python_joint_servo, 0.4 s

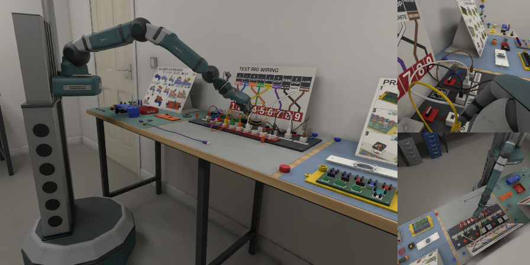R joints 31 66 60 6 51, 764 -388 92, 54 22 -81, 35 -94 -2, 2, tips 15 35 124, 15 60 126, 6 45 63. Torso joints 641. Base. Camera 167 -1319 297, 35 90 -27, 93 -36 3
arm.servo_j([0.548, 1.144, 1.050, 0.100, 0.890])
arm.gripper.move(0.002)
arm.move_thumb(0.015, 0.035, 0.124)
arm.move_index(0.015, 0.060, 0.126)
arm.move_middle(0.006, 0.045, 0.063)
torso.move(0.641)
base.move(0.000, 0.000, 0.000)

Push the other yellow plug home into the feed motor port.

arm.servo_j([0.554, 1.194, 0.999, 0.091, 0.887])
arm.gripper.move(0.000)
arm.move_thumb(0.016, 0.042, 0.122)
arm.move_index(0.017, 0.050, 0.123)
